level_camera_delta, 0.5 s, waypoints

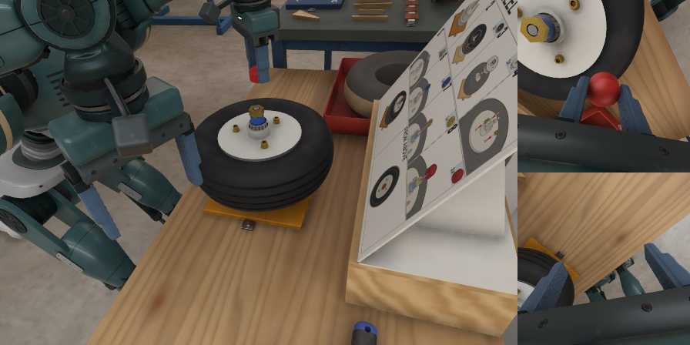R -145 273 287, 1 100 0, -74 1 -68, 97. L -31 313 664, 0 100 0, -39 0 92, 37. Base. Camera 529, -7 65 76, 100 10 0

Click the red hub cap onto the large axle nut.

R500500500 L497487458499571500463 B500500500
